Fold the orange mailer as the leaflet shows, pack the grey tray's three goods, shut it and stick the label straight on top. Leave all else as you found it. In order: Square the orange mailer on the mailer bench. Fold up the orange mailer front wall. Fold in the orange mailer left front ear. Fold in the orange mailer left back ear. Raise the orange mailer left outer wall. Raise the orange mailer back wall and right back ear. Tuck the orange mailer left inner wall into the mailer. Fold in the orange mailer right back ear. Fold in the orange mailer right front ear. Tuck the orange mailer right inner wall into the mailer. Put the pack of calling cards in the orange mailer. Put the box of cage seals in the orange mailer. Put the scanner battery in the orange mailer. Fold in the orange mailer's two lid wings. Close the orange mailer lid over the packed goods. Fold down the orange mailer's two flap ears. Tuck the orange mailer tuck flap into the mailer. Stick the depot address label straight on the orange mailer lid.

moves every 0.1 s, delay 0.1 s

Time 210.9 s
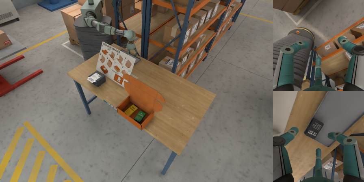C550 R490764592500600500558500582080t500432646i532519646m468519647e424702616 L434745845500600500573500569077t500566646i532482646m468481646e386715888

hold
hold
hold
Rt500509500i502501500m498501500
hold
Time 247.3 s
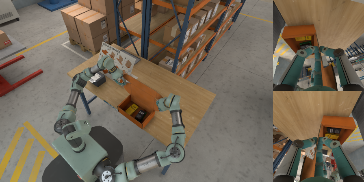C550 R544738411482587546406499466000t500490646i505502646m496505645e550706316 L479738465549587490517501598000t500510646i505498646m496495645e392725459

R486498492495520499500e494486500 L495498485500480505500e505497499
R484498494493519499500e490482507 L497498483500480506500e509490498
R483497496491518499500 L499498482499481508500
R481498497490517500500m529479469 L501498481498482510500m530521469
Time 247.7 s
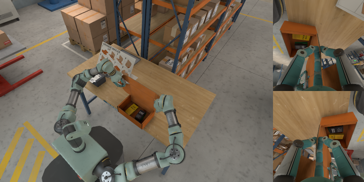C550 R540738408496590544400499494000t500490646i506501646m498505645e548702314 L477738461545589504488501599000t500510646i506499646m497495645e393725459

R480498499489517500500 L503498480498483511500
R479499501489517501500 L506498479497483511500
R477499504488516501500 L508499478496484512500
R476499506487515502500 L510499478495485513500
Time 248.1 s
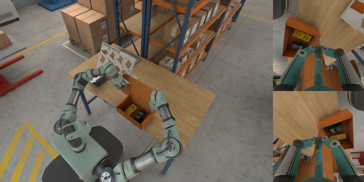C550 R534738408505595532401499517000t500490646i506501646m497504645e543695320 L477738455531594511465501594000t500510646i505498646m496496645e399718457

R473499509485513502500 L514499476494487514500
R473500512485511503500 L517500476494488514500e538476481
R479500510489507502500m531481468 L513500482495493510500
L507500490m533517468
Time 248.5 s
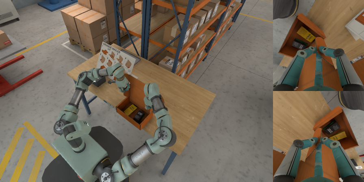C550 R526738410506599515406501535000t500490646i504503646m495502645e535689333 L481738447514599509448500586000t500510646i503496645m494499645e410710452

hold
hold
hold
R494503495502499499500 L497503492502501498500
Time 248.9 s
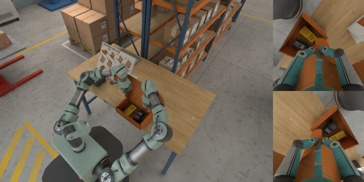C550 R524738411506599510408502538000t500490646i503504646m495501645e532689336 L483738445509599508445499584000t500510646i502495645m493500645e413707450

R490506491505499497500 L494507488505502496500
R487509488507500495500 L492509484507502495500
R486510488507500494500 L491511484507502495500
R485514486509500491500 L489514482510502492500
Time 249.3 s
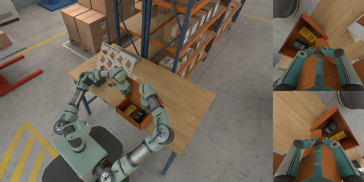C550 R522740409510598515408504539000t500490646i503504646m494501645e534689333 L481739443514598514446496584000t500510646i501495645m493500645e411710451

R484518484512499488500 L488518482513501490500e484513509
R486522486515499486500 L489522484516501488500
R491524492516499486500 L494525490516501488500
R497527499516499487500 L500527498516501487500e490514506
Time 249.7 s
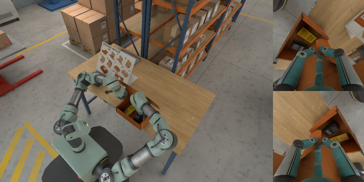C550 R517745404525592530409512540000t500490646i503504646m494501645e538689326 L477745437526592530445489582000t500510646i501495645m493500645e406714454

R503528506516499487500 L505528505516501487500e491509504
R507528510516499487500 L508528509517501487500e492504503
R507526510515499487500 L509526509516501488500e495502502
R504518507510499491500 L507518506510501492500e498501501
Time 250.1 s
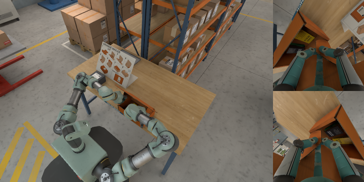C550 R518753406541578548412519544000t500490646i503504646m494501645e540692326 L478753439540577549442481579000t500510646i500495645m493501645e402716456

R501509504 L504509502
hold
Lt500472481i471522468m535515467
L500501499
